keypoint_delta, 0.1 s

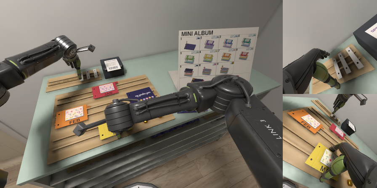R -107 455 267, 0 100 1, -38 -1 93, 96, tips 15 -10 124, 24 102 125, 6 104 125, -10 40 66, -21 39 60. L -361 420 587, -10 99 -3, 43 2 -90, 96, tips 15 12 123, 21 -106 124, 4 -106 126, -12 -107 122, -28 -105 102. Base. Head 6 46. Camera 1275, 0 72 70, 100 0 0

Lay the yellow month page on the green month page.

R500500500493500518508501482t500513501i500490500m500488500l500500500 L500500500499501500500501500t500500500i500500500m500500500r500500500l500500500 B500500500
